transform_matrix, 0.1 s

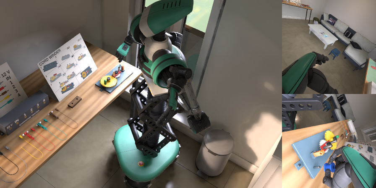R 115 -424 78, 30 -18 -93, 58 81 3, 5, tips 18 32 107, 19 59 109, 6 45 63, -10 43 56, -22 42 51. L 221 502 569, 85 -1 -53, 8 -98 15, 96, tips 15 12 123, 21 -106 124, 4 -106 125, -13 -107 122, -28 -104 102. Base. Camera 621 1323 1613, -26 -64 -72, -95 30 8
right matrix: -0.756 0.579 0.304 0.115 0.550 0.815 -0.182 -0.424 -0.354 0.030 -0.935 0.078; gripper: 0.005; thumb: 0.018 0.032 0.107; index: 0.019 0.059 0.109; middle: 0.006 0.045 0.063; ring: -0.010 0.043 0.056; little: -0.022 0.042 0.051
left matrix: 0.526 0.080 0.847 0.221 0.172 -0.985 -0.014 0.502 0.833 0.153 -0.532 0.569; gripper: 0.096; thumb: 0.015 0.012 0.123; index: 0.021 -0.106 0.124; middle: 0.004 -0.106 0.125; ring: -0.013 -0.107 0.122; little: -0.028 -0.104 0.102
base: 0.000 0.000 0.000

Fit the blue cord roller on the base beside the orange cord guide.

right matrix: -0.757 0.580 0.300 0.113 0.551 0.814 -0.184 -0.425 -0.351 0.026 -0.936 0.062; gripper: 0.000; thumb: 0.018 0.033 0.105; index: 0.019 0.054 0.107; middle: 0.006 0.045 0.064; ring: -0.010 0.043 0.057
